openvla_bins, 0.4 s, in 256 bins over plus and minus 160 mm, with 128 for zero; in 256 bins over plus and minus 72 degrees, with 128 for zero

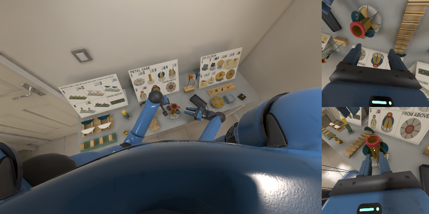R 199 28 823, -79 -18 58, 47 -80 38, 24. L 13 -19 777, 17 14 98, -95 28 13, 78. Base. Camera 907, 0 -43 -90

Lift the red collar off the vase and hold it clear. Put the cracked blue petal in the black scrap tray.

126 130 127 130 126 128 66 171 121 122 144 141 184 203 128 128 128
